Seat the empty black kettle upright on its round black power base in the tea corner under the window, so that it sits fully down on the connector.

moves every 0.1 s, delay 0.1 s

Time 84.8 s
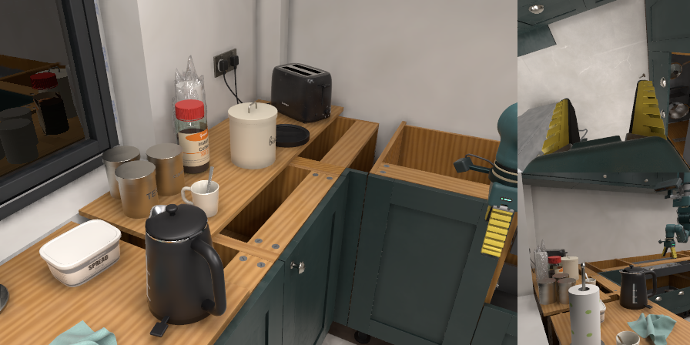C528 R608626416500600500549500587092e678591405

hold
R500497500
R500490500e500491500
R500482500e500482500
R500477500e500478500
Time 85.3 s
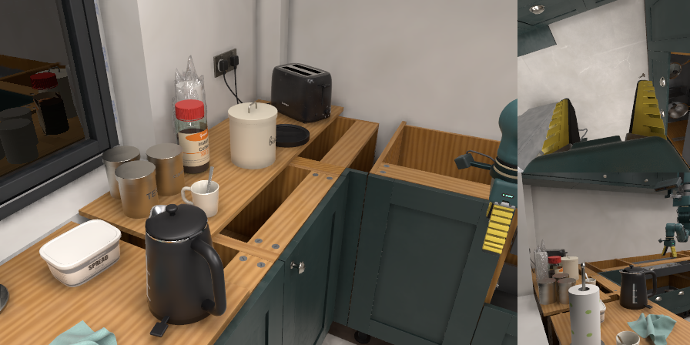C528 R608621416500600500549500587092e678587405

R500476500e499479500
R499478500e499480500
R500486500e501482500
Re502489500
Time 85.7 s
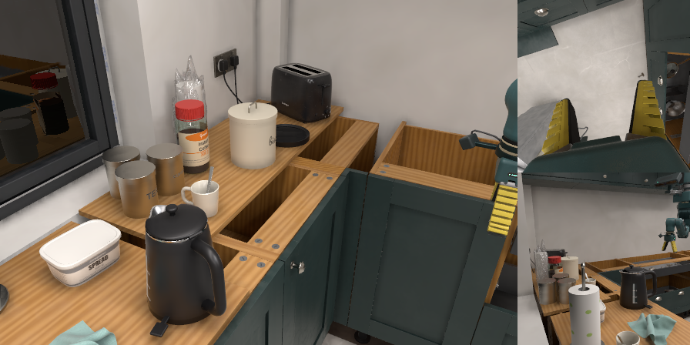C528 R607613416500600500549500587092e678578405

hold
R500500500
hold
hold
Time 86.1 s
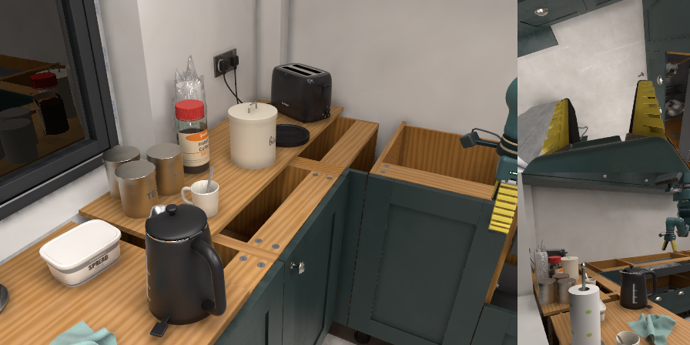C528 R608613416500600500549500587092e678578405

B501500500
B505500500
B512500500
B520500500
B528500500
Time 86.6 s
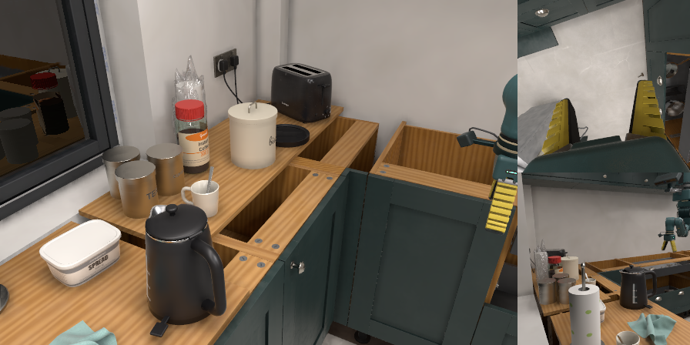C528 R605613417500600500549500587092e674578408

B535500500
B542500500
B548500500
B554500500
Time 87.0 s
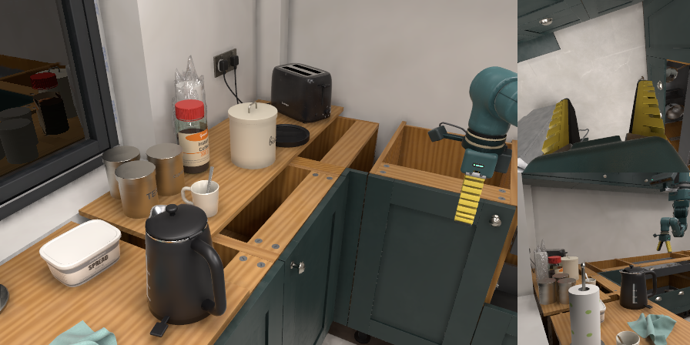C528 R591613425500600500549500587092e659578416

B558500499
B563500499
B566500500
B569500500
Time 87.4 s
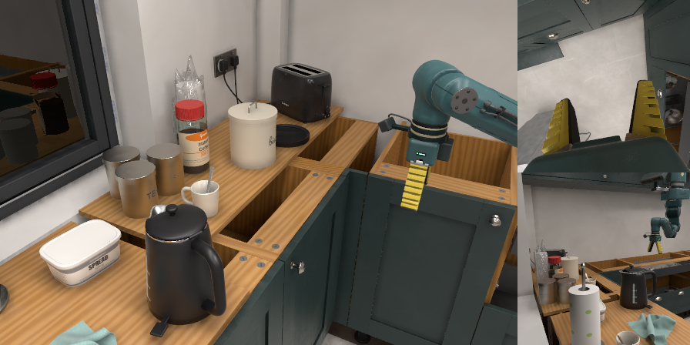C528 R568613438500600500549500587092e636578429

B571500500
B572500500
B572500500
B571500499
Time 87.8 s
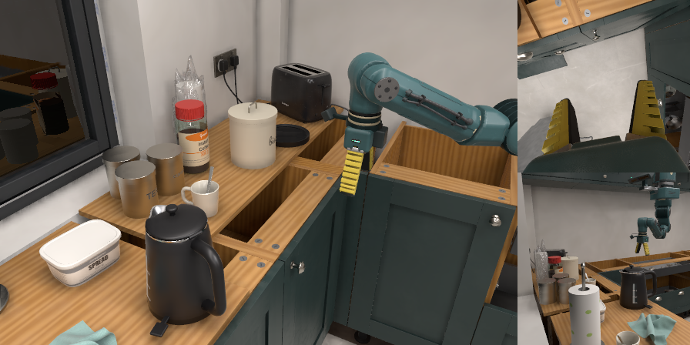C528 R542613453500600500549500587092e609578445

B570500499
B568501500
B564501500
B560500500
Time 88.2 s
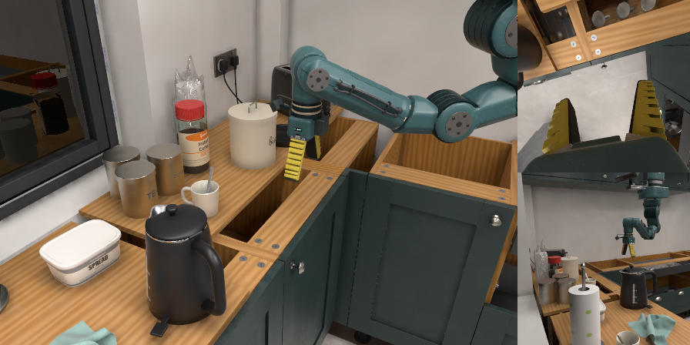C528 R515613468500600500549500587092e583578459

B556500500
B551500500
B545500500
B538500500
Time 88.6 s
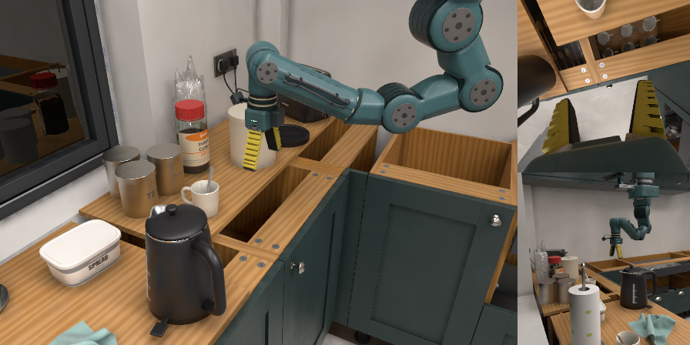C528 R495613480500600500549500587092e564578470

B531500500
B524500499
B517500500
hold
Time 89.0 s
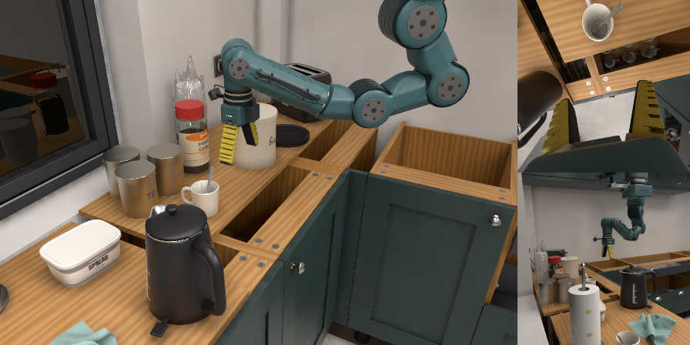C528 R484613486500600500549500587092e554577475

hold
hold
hold
hold
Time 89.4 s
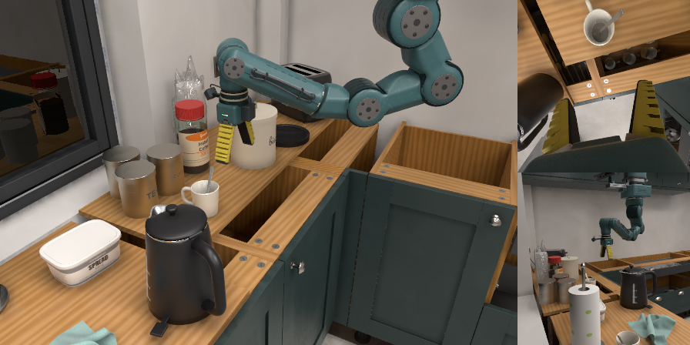C528 R483613486500600500549500587092e554577475

R495503492500500502500
R491506482501501504500
R489503466501502506500
R491497453501502507500
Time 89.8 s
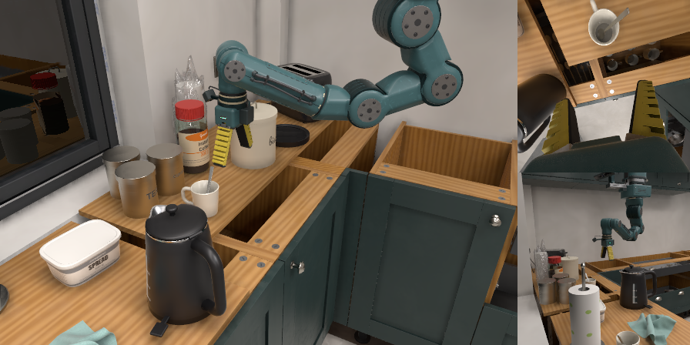C528 R481614481496600501550501586092e554578474

R496490444501503506500
R501486441501504504500
R503486439500504502500
R505490439500505501500
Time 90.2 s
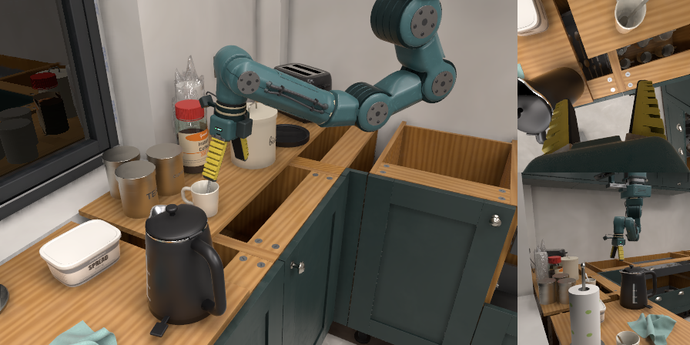C528 R479610457489599504554503584092e553578468

R503494438500507500500
R499498437500509499500
R494502438499510499500
R491505441499510499500
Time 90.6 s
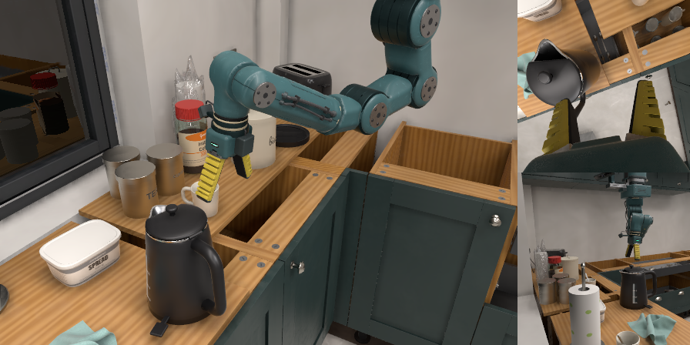C528 R478608430489599506563502577092e546575456

R489507448499509499500
R489507457499508499500
R491507470499506499500
R494505480499504500500
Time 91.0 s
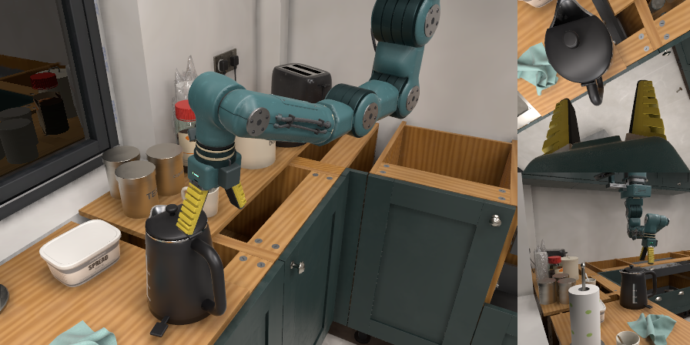C528 R474610409492599508573501568092e538570444

R497503491
hold
R499500501499500500500
hold
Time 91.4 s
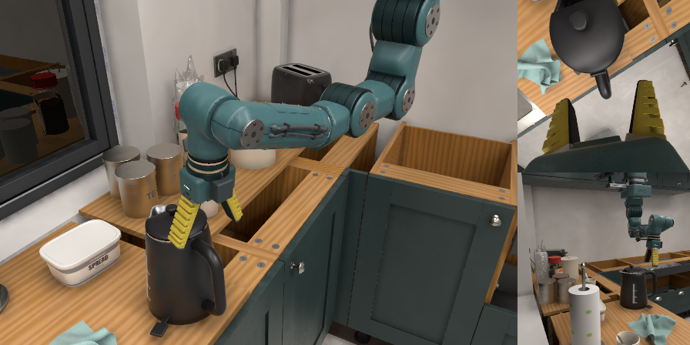C528 R473611406492599507575501566092e538569443

R499501500500500500460
R499507501500499500460
R497513501500499500460
R496521503499499500465
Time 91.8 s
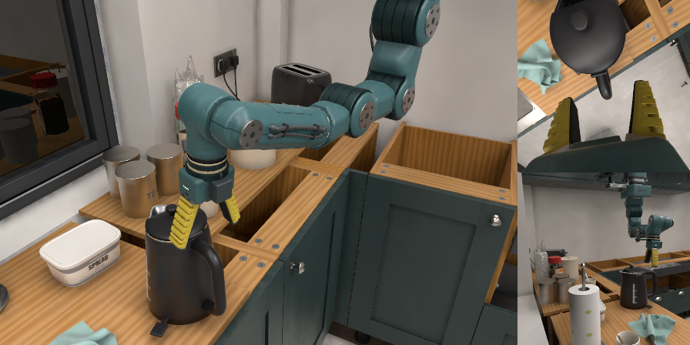C528 R472613406492599507574501567075e537570443

R495525503
R497526504
R497521502
R498516502
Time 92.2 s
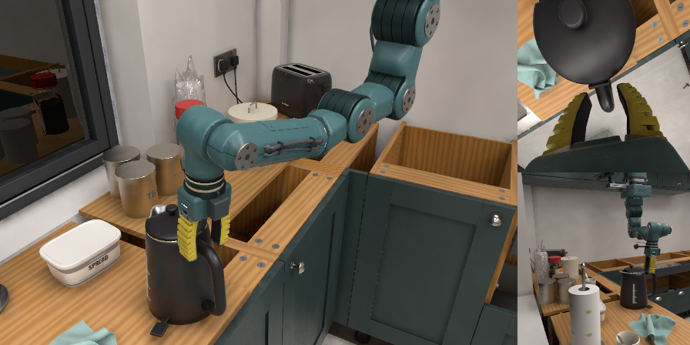C528 R470623407492600506574502567047e537574444

R499511501
R500506501
R500502500
hold
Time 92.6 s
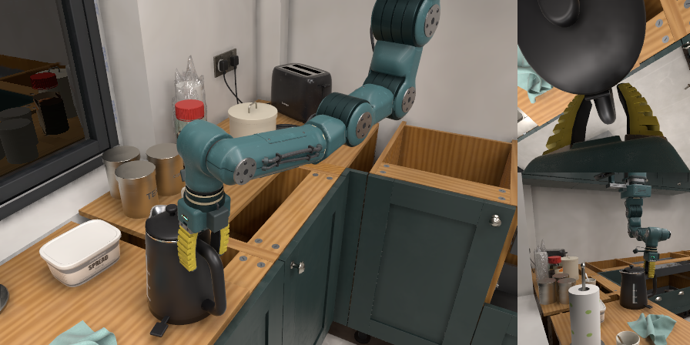C528 R470628408492600506574502567047e537575444

hold
R500500500500500500462
hold
hold
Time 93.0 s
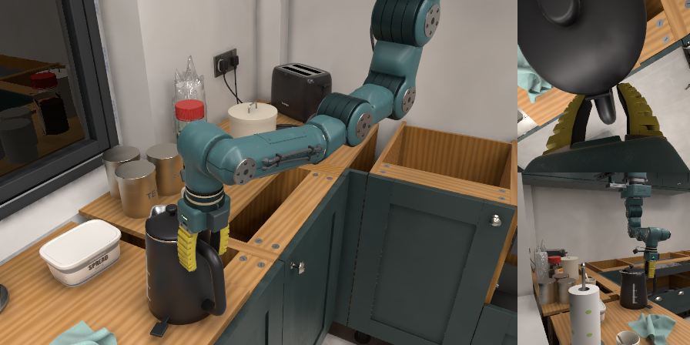C528 R470628408492600506574502567037e537575444

hold
hold
hold
hold
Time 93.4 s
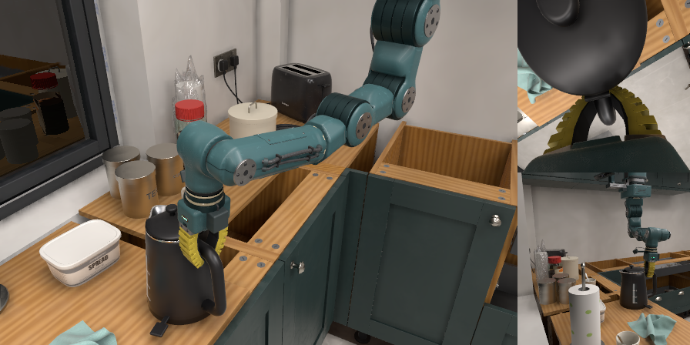C528 R470628408492600506574502567012e537575444

hold
hold
R500498500
R500497499
hold
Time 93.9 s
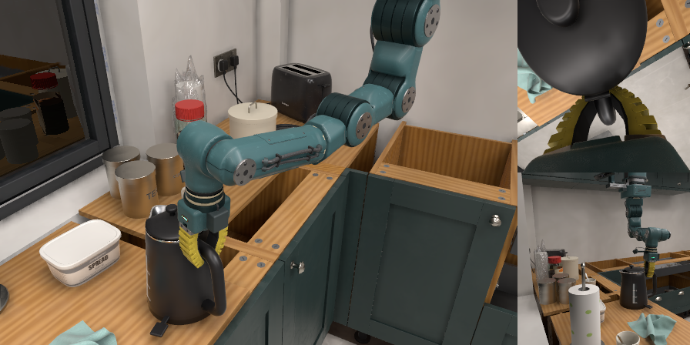C528 R470628408492600506574502567013e537575444

R500497499
hold
hold
R497493502
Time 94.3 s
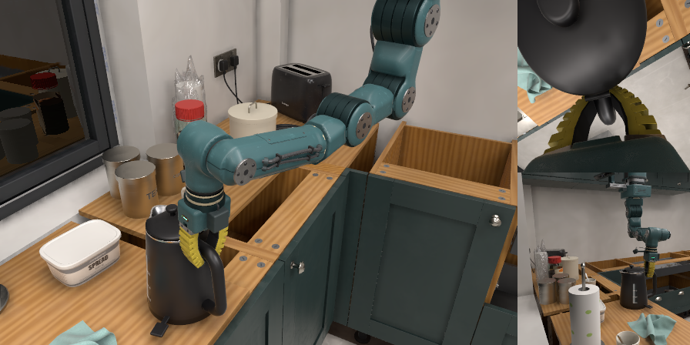C528 R470628408492600506574502567013e537575444

R494489506
R489484510
R487482513
R484477515
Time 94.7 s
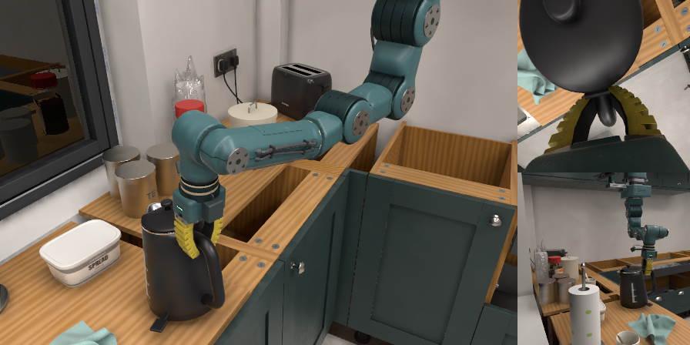C528 R466623412492600505574502567013e535573446

R482477517
R481478518
R482480518
R486478514
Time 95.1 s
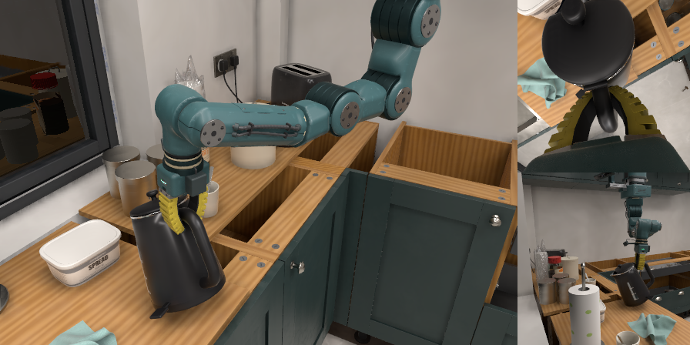C528 R459615420492600505574502567013e530569447

R491476509
R495479504
R498485501
R499491500
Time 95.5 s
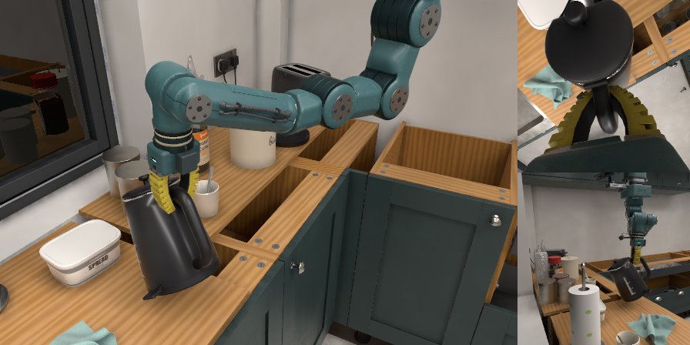C528 R457607423492600506574502567013e528566447

hold
hold
hold
hold
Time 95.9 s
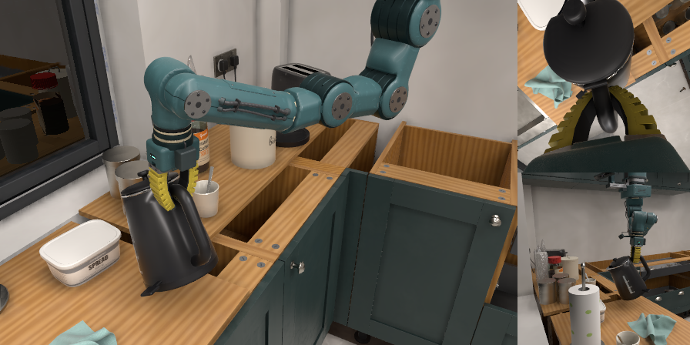C528 R457607423492600506574502567013e528566447

hold
hold
R499498499
hold
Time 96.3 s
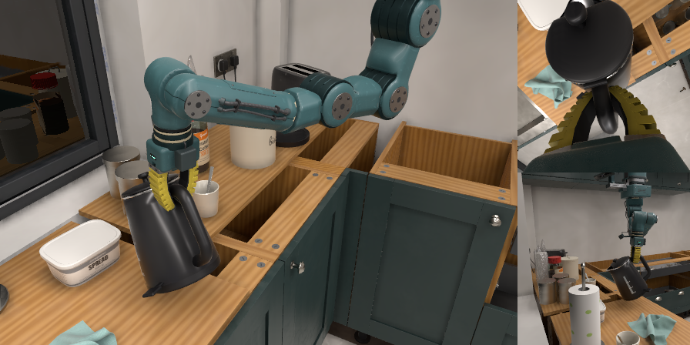C528 R456607423492600506574502567013e528566447

hold
hold
R504497506501499501500
R508497512
R513498520502498501500e515507513
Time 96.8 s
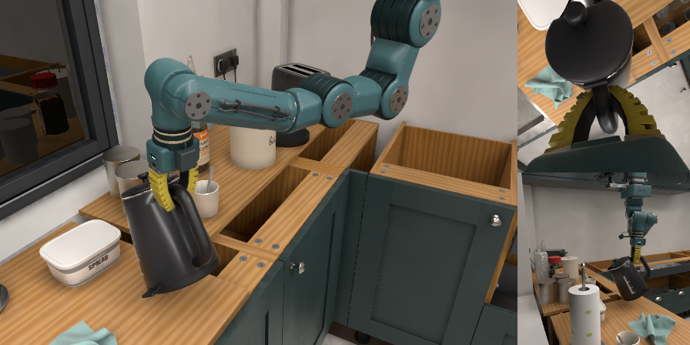C528 R458607424491599506573502568013e530568449

R516498525503497502500e519510517
R522498533503496503500e526514522
R527499539503496503500e531517526
R531498546504496503500
